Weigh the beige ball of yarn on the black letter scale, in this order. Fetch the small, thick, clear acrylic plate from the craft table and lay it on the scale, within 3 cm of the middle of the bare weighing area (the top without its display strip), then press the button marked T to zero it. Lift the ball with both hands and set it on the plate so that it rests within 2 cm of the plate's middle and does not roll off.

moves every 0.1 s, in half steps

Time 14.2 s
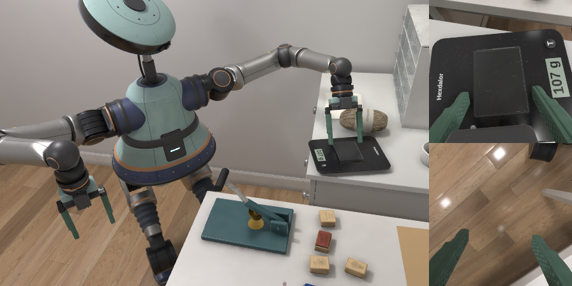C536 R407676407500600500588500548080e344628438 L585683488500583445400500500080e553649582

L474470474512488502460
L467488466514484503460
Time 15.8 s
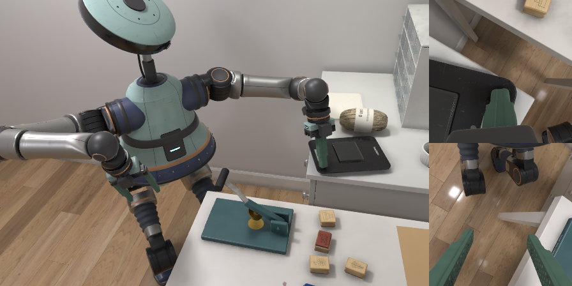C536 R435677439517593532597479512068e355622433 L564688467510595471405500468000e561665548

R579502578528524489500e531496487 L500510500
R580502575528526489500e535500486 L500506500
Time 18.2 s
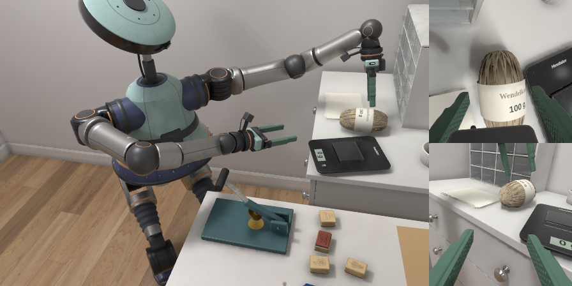C536 R544683506590518539540500408068e437649441 L615670522504594467472469409080e559653567

hold
hold
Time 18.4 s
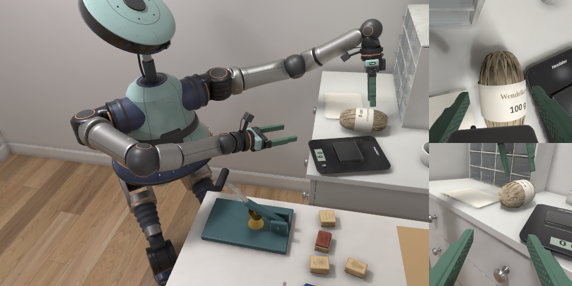C536 R544683506590517539540500408068e437650440 L615670522504594467472469409080e559653567

L500510496
L499522492
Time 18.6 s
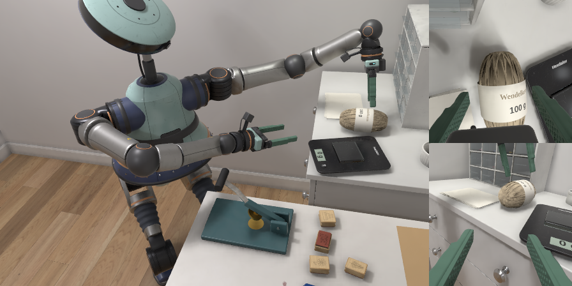C536 R544683506590517539540500408068e437650440 L615671522504594467472469409080e559653568

L500534489
L501538487
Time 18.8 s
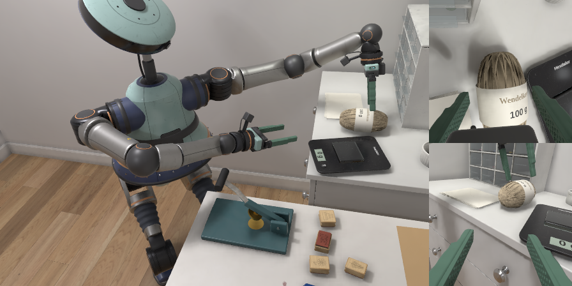C536 R544683506590517539540500408068e437650440 L615674520504594467472469409080e558654569

L502536484
L501534487
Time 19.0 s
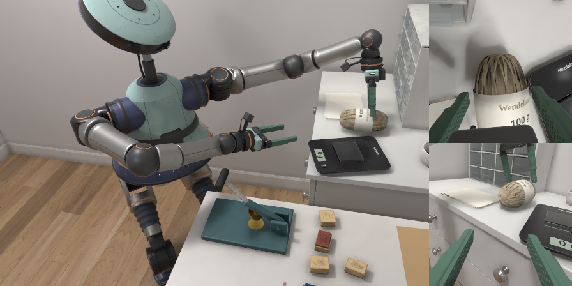C536 R544683506590517539540500408068e437650440 L615678519504594467472469409080e558654570

L503532490
L503530490
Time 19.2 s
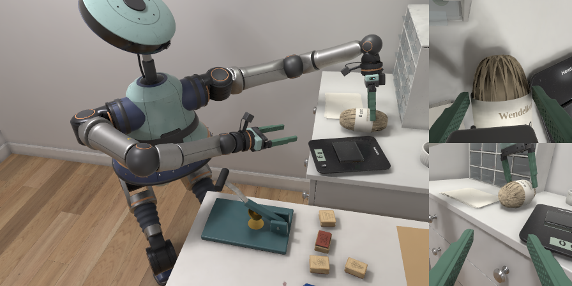C536 R544683506590517539540500408068e437650440 L616682518504594467472469409080e558655571

L501526491
L500522494
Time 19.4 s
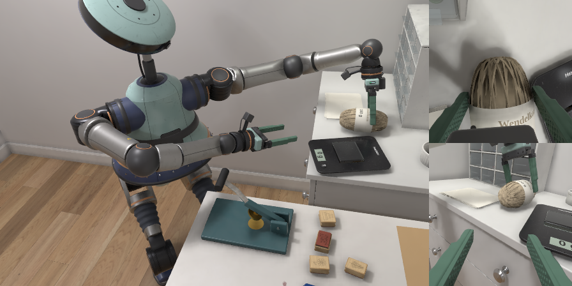C536 R544683506590517539540500408068e437650440 L616685516504594467472469409080e557655572

L500514496
L501506497
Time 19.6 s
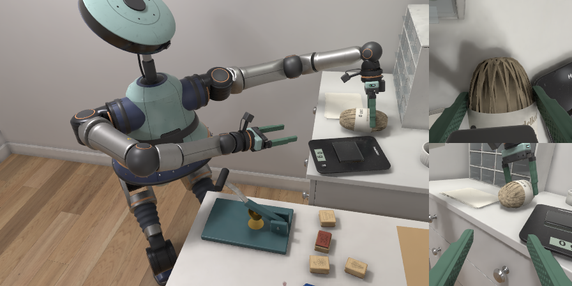C536 R544683506590517539540500408068e437650440 L616686516504594467472469409080e557655572

hold
hold
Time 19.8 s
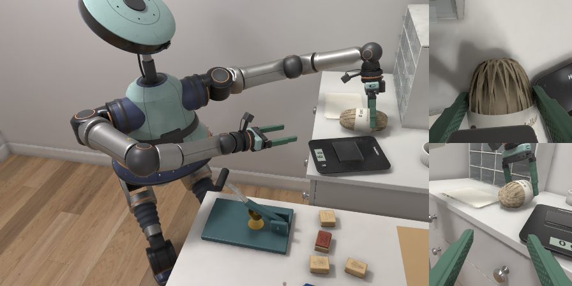C536 R544683506590517539540500408068e437650440 L616687516504594467472469409080e557655572

L500500500499498498474
hold
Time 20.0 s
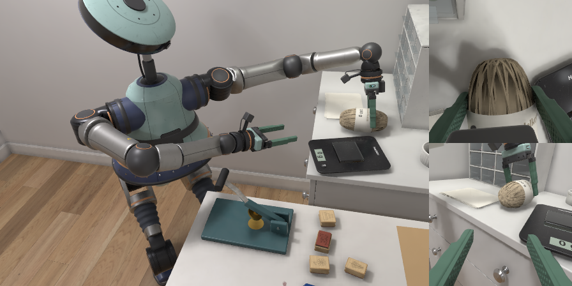C536 R544683506590517539540500408068e437650440 L616687516505594467473469409076e557655573

L500500500500500500500
hold
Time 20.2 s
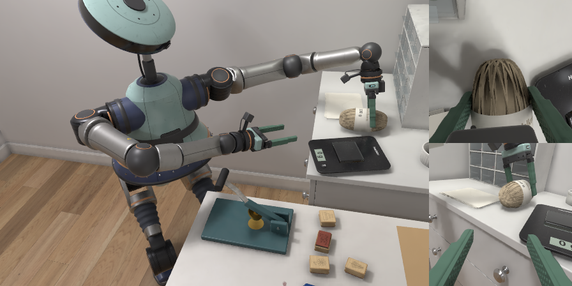C536 R544683506590517539540500408068e437650440 L616687516505594467473469409065e557655573

hold
hold
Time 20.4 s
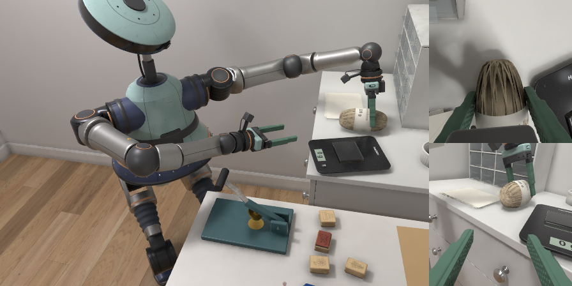C536 R544683506590517539540500408068e437650440 L616687516505594467473469409058e557655573

hold
hold
L498500501
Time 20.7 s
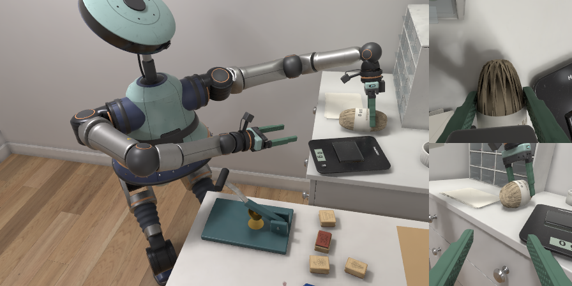C536 R544683506590517539540500408068e437650440 L616687516505594466473469409056e557655573

L488500503500494500497
L476500504500488500500
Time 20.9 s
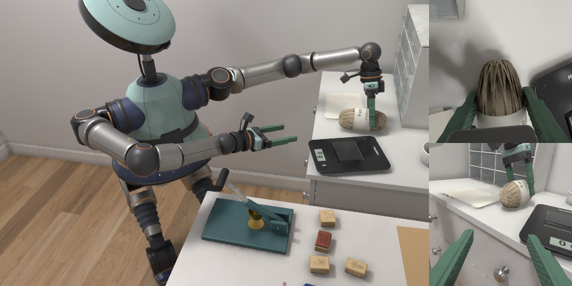C536 R545683506590517539540500408068e437650440 L615687516505594467474469409055e556654574

L455500507500480500500
L440500507500474500500e463460569
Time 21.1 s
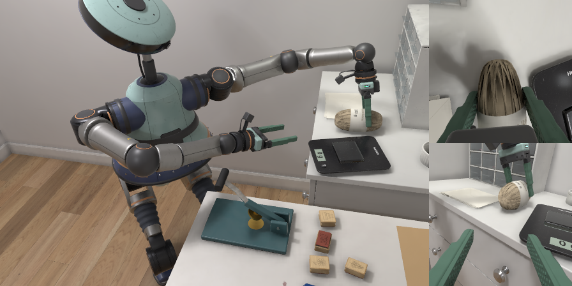C536 R545683506590517539540500408068e437650440 L610687517508594467481469407055e554651580

L431502505500470500500e459462564
L429502501498470501500e463468552
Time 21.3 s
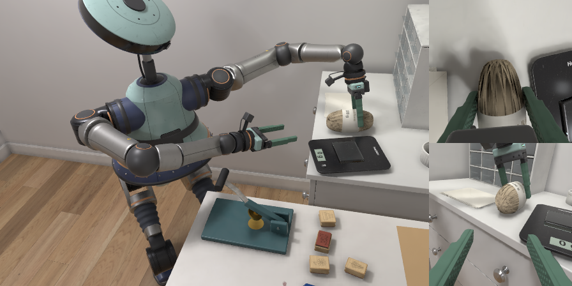C536 R544683506590517539540500408068e437650440 L603687517512594468491469405055e549647587

L426502498498470501500
L427502495500470500500
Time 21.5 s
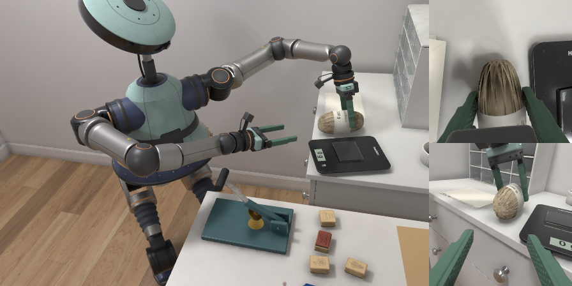C536 R544683506590517539540500408068e437650440 L595687517515594469502469405054e545643592

R500500500 L429502495500470500500
L433502495500472500500
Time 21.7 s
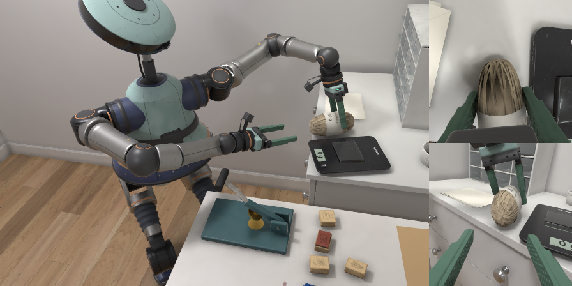C536 R544683506590517539540500408068e437650440 L587687517519594472513469406054e542641595

L444502495499478503500
L464502495501486502500
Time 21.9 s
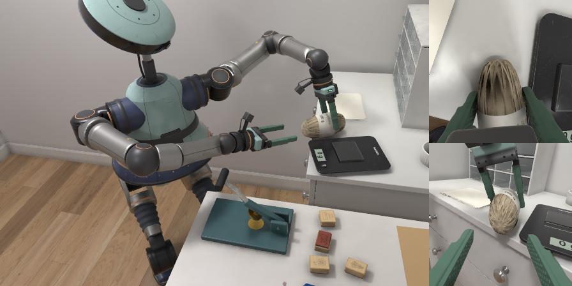C536 R544683506590517539540500408068e437650440 L581687516521594473522469408054e540639597

L484502498500492500500
L493502499
